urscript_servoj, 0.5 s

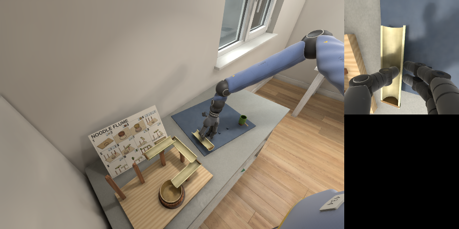R joints 97 51 -125 110 -47 6 -115, 673 -255 835, -3 32 -95, -17 -94 -31, 8, tips 0 -17 177, 15 13 178, -15 13 178. Torso joints 756. Base. Camera 279 275 1678, 59 -41 -69, -62 -78 -7
servoj([1.6989, 0.8969, -2.1757, 1.9167, -0.8205, 0.1108, -2.0015])
rq_move(242)
set_thumb([0.000, -0.017, 0.177])
set_index([0.015, 0.013, 0.178])
set_middle([-0.015, 0.013, 0.178])
set_torso([0.756])
set_base([0.000, 0.000, 0.0000])

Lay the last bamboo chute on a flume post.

rq_move(255)
set_thumb([0.000, -0.005, 0.173])
set_index([0.015, 0.004, 0.176])
set_middle([-0.015, 0.004, 0.176])
set_base([0.000, 0.000, -0.0003])
